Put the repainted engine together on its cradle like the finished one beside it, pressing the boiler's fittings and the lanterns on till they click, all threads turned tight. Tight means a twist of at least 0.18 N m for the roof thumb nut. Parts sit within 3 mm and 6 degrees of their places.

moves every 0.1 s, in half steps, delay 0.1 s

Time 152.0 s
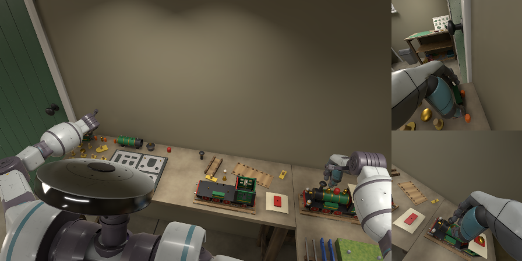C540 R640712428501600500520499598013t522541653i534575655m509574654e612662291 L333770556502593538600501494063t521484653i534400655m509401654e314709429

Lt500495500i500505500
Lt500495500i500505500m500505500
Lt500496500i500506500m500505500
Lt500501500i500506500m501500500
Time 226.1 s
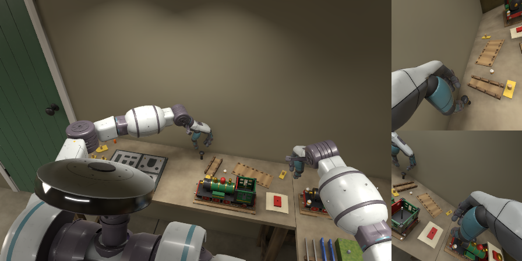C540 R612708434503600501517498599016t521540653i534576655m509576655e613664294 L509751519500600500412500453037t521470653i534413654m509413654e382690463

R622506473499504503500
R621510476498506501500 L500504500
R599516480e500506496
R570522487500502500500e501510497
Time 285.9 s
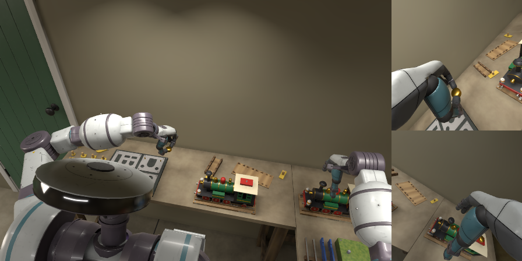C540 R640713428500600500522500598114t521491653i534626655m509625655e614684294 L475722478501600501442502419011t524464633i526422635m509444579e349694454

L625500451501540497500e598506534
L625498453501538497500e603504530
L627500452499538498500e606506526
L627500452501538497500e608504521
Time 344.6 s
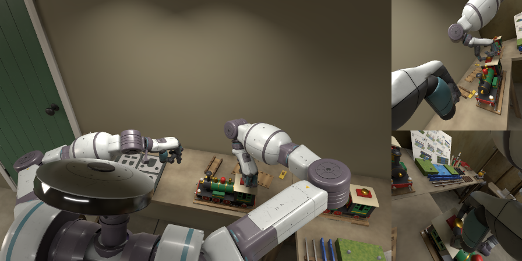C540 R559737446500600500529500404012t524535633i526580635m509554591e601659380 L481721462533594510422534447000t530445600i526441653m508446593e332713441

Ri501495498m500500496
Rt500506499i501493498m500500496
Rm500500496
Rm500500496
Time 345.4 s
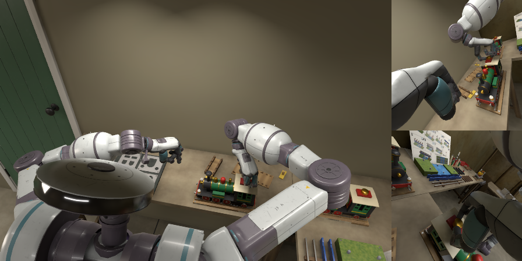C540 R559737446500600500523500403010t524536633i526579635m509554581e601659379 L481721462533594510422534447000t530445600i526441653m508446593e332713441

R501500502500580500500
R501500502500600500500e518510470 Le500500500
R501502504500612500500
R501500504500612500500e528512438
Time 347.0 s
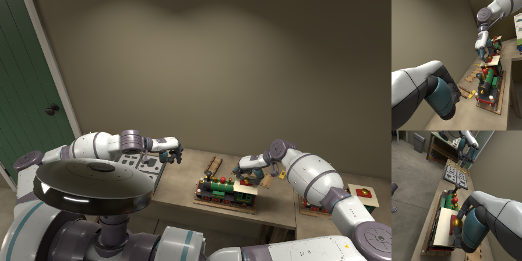C540 R560737447501600499418501557011t524536633i526578635m509555579e617670330 L481721462533594510422534447000t530445600i526441653m508446593e332713441

R502500499502554499500
R502500499502554499500
R502500499500554500500
R500500500500554500500
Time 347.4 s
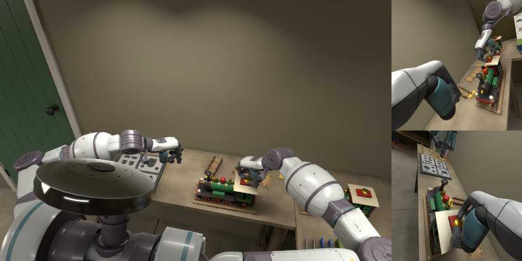C540 R560737447500600499445501584011t524536633i526578635m509555579e617672322 L481721462533594510422534447000t530445600i526441653m508446593e332713441

R500500500502554499500
R502500499502554499500
R502500499500554500500
R500500500500554500500
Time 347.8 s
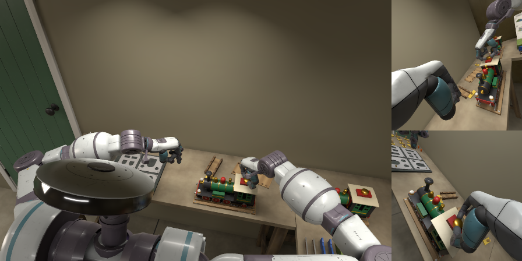C540 R561737446500600500480500598011t524535633i526578635m509555579e617674319 L481721462533594510422534447000t530445600i526441653m508446593e332713441

R500500500501552497500
R500500500501554497500
R499502498499556498500
R499502498499560498500e498480539
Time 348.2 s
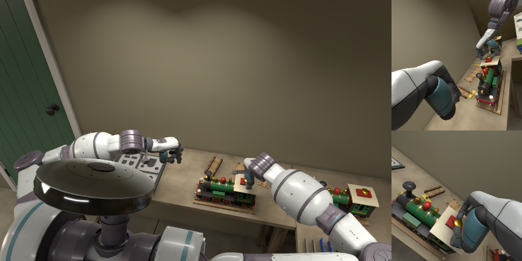C540 R561737446500600500518500598011t524535633i526578635m509555579e617673322 L481721462533594510422534447000t530445600i526441653m508446593e332713441

R499500498499564498500
R500500500499568498500
R499502498497574499500e491466583
R499502498497580499500
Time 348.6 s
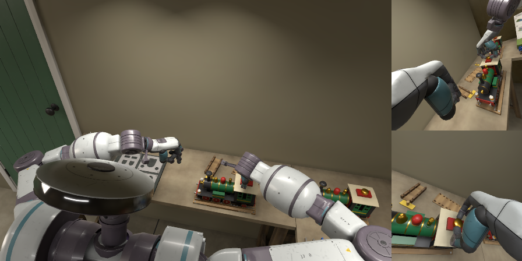C540 R561737446500600501561500579011t524536633i526578635m509555579e616668334 L481721462533594510422533447000t530445600i526441653m508446593e332713441

R497500499497586497500e478456611
R497500499497588497500
R497500499497590497500e466458613
R497500499497590497500
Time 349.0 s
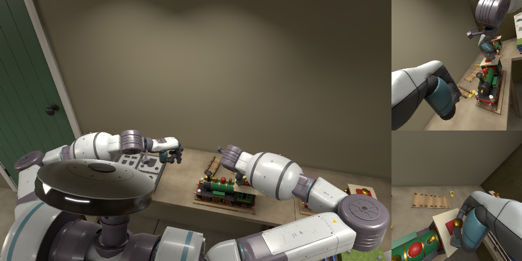C540 R560737446499600501596500529011t524536633i526578635m509555579e611661355 L481721462533594510422533447000t530445600i526441653m508446593e332713441

R497500499497590497500e462476598
R496502500496588500500e463482584
R496498501496578500500e467472566
R498498501497564499500e467462553
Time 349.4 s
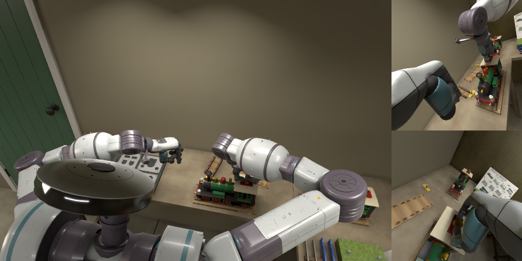C540 R560737446500600501595500470011t524536633i526578635m509555579e605656371 L481721462533594510422533447000t530445600i526441653m508446593e332713441

R499500498497540499500
hold
hold
hold
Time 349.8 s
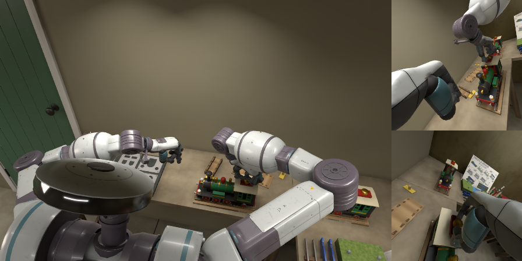C540 R560737445501600501589500454011t524536633i526578635m509555579e602653374 L481721462533594510422534447000t530445600i526441653m508446593e332713441

Rt502505498i501496498
Rt500502499i500498499
Rt500499500i500501500
hold
Rt500499500
Rt500499500i500501500
Rt500496500i499503500
Rt500495500i499504499
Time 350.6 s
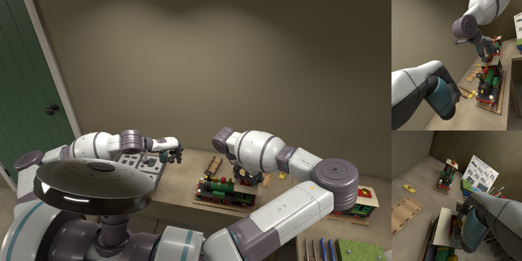C540 R560737445500600500589500454014t524534633i526580635m509555579e602653375 L481721462533594510422534447000t530445600i526441653m508446593e332713441

Rt500497500m500500501
Rt500501500i500502500m500499507
Rm500500507
R498496501m500500508
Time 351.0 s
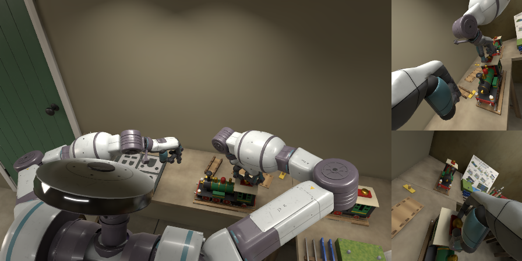C540 R560737445500600500589500454018t524531633i526584635m509554583e602653375 L481721462533594510422534447000t530445600i526441653m508446593e332713441

R498492501500496500500m500500507e497488499
R500492500500476500500m500500506
R502496499500450500500
R504500499498422501500e528500443
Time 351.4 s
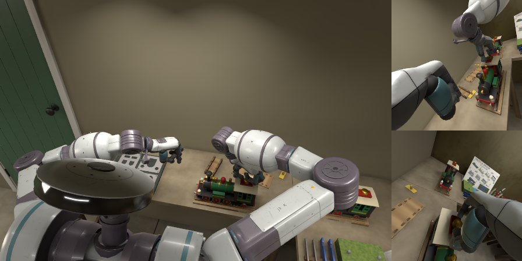C540 R559736446500600500593500464017t524532633i526584635m509554592e603652372 L481721462533594510422534447000t530445600i526441653m508446593e332713441

R504500499501400502500
R504500499501388502500e543518392
R504500499501386502500
R503500501501390502500e544546366
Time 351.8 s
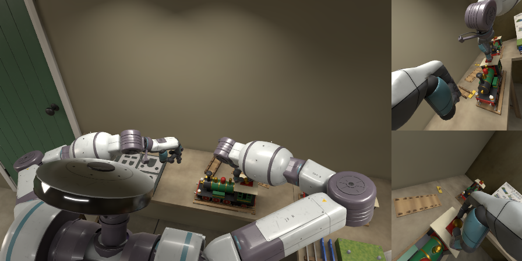C540 R560736446501600499595500533017t524532633i526584635m509555592e611655353 L481721462533594510422534447000t530445600i526441653m508446593e332713441

R503502501503394503500
R501500504503402503500e529572374
R501500502503410503500e519574392
R503500501501418504500
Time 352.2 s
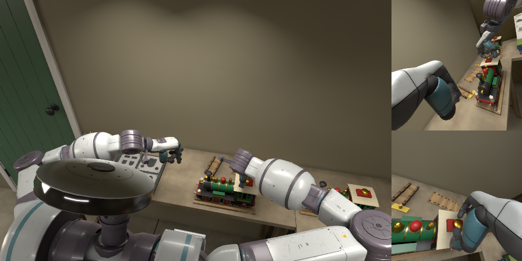C540 R560736446502600499549500587017t524532633i526584635m509555592e616667330 L481721462533594510422534447000t530445600i526441653m508446593e332713441

R503500501501424504500
R501498504501426504500
R501500504501428504500
R501500504501428504500
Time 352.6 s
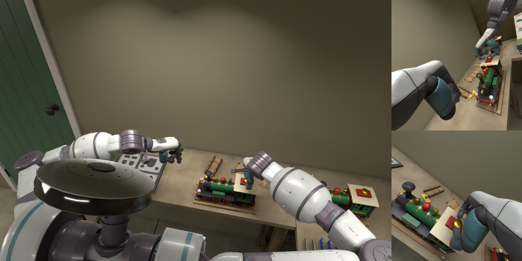C540 R560736446502600499497501600017t524532633i526584635m509555592e617673320 L481721462533594510422534447000t530445600i526441653m508446593e332713441

R501500502500428504500
R499500503500428504500
R499500503500430504500e497490527
R499500503499428503500
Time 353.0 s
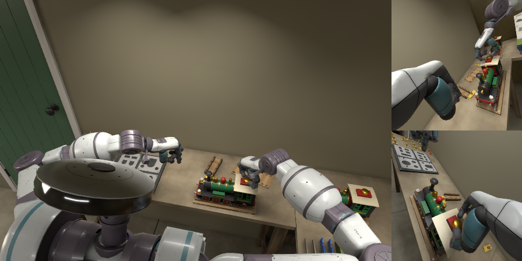C540 R560736447502600500449501586017t524532633i526584635m509555592e617673322 L481721462533594510422534447000t530445600i526441653m508446593e332713441

R499498503499426503500
R497500503499422503500e494480562
R499500503497420503500
R499498503496414501500
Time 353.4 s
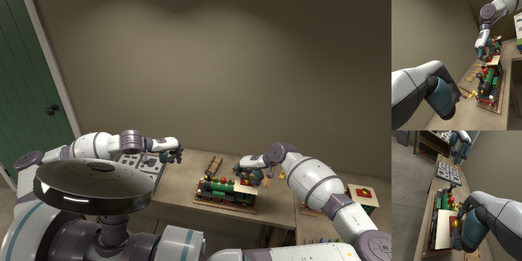C540 R560736447501600501412500548017t524532633i526584635m509555592e616669333 L481721462533594510422533447000t530445600i526441653m508446593e332712441

R496500500496408501500e484480594
R496500500498400501500
R496500500498392501500e472482613
R496500500496388501500
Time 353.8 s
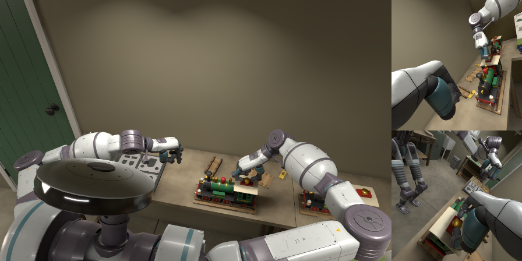C540 R560736447500600502401501484017t524532633i526584635m509555593e613666353 L481721462533594510422533447000t530445600i526441653m508446593e332713441

R496500501496386500500e462482610
R497500499497386499500e456468600
R497498499497386497500
R499498496497386497500e463476572
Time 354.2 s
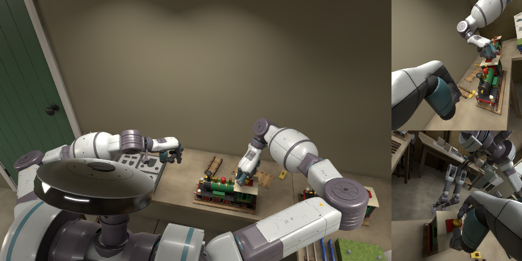C540 R559736447499600501443501418017t524532633i526584635m509555593e606662371 L481721462533594510422533447000t530445600i526441653m508446593e332713441

R499500496497386497500
R501498497499400498500e477480536
R501498497499420498500
R501498497499452498500
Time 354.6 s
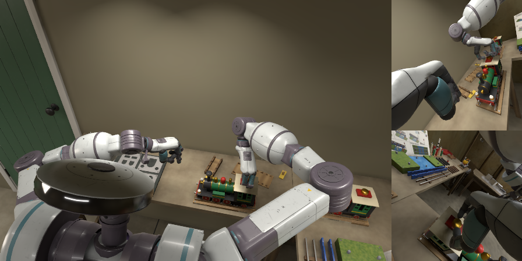C540 R559736446499600501514501401017t524532633i526584635m509555593e601659379 L481721462533594510422533447000t530445600i526441653m508446593e332713441

R499500498499480496500
R500500500499496498500
hold
hold
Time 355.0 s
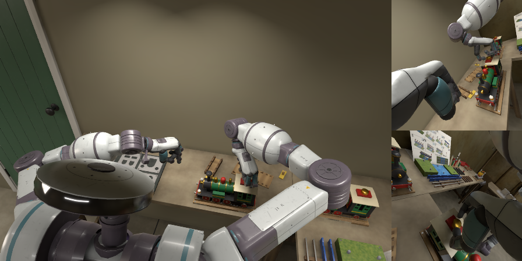C540 R559736446500600500528500404017t524532633i526584635m509555593e601659379 L481721462533594510422534447000t530445600i526441653m508446593e332713441

R500504500
R500508500i500499500
R503508501t500504500i500496500
Rt500505500i500495500
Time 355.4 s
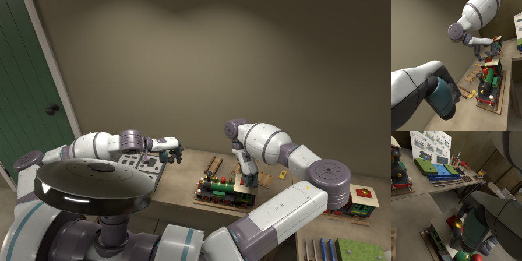C540 R559737446500600500528500404016t524533633i526583635m509555593e601659379 L481721462533594510422534447000t530445600i526441653m508446593e332713441

Ri500495500
Rt501500500i500500501
Rt501501499i501497499m500500499
Rt501506497i501493496m500500496
Rt501511495i502488494
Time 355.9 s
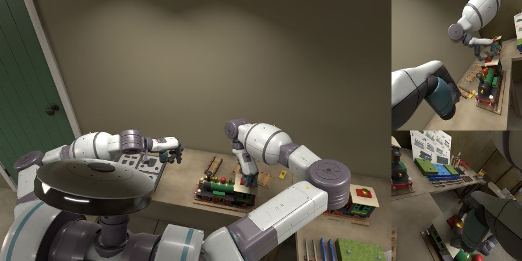C540 R559737446500600500528500404011t524536633i526580635m509555591e601659379 L481721462533594510422534447000t530445600i526441653m508446593e332713441

Rt501510496m500500496
R498500501t501511496i502488495m500500496
Ri502488496m500500496
Rm500500496
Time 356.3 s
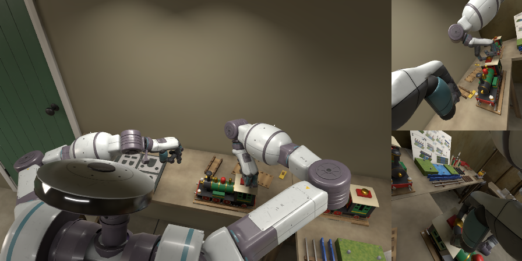C540 R559737446500600500528500404010t524537632i526579635m509555586e601659380 L481721462533594510422534447000t530445600i526441653m508446593e332713441

R500500500m500500496
hold
Rm500500496
R500500500500518500500
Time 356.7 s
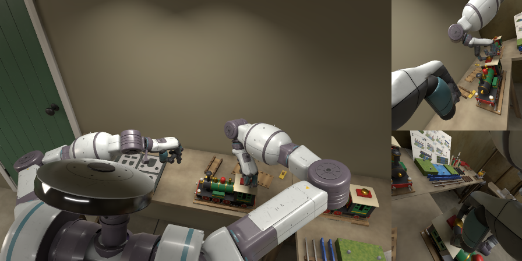C540 R559737446500600500528500404010t524537633i526579635m509555581e601659380 L481721462533594510422534447000t530445600i526441653m508446593e332713441

R501500502500542500500e504504494
R499500503500574500500
R499500503502598499500e517508472
R501502502500612500500
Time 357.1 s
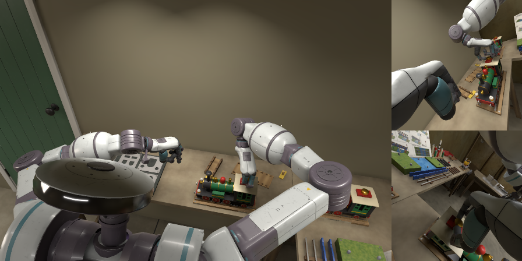C540 R559737446501600500482500402010t524536633i526579635m509555579e603661377 L481721462533594510422533447000t530445600i526441653m508446593e332712441

R501500504500614500500e532512439
R501502504501614502500
R501500504503614501500e537512411 Le501500504
R503500503503608501500
